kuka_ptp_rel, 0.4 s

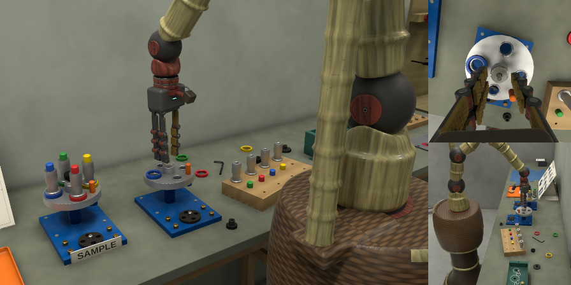R joints -18 10 35 96 0 38 0, 526 165 165, 0 0 -100, 31 -95 0, 38. Torso joints 268. Base. Camera -416 675 618, 76 -53 -37, -57 -82 1

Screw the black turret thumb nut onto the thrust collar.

PTP_REL {A1 0.79, A2 -1.19, A3 -0.86, A4 0.35, A5 -0.06, A6 1.81, A7 -2.39}
GRIP(42.7)
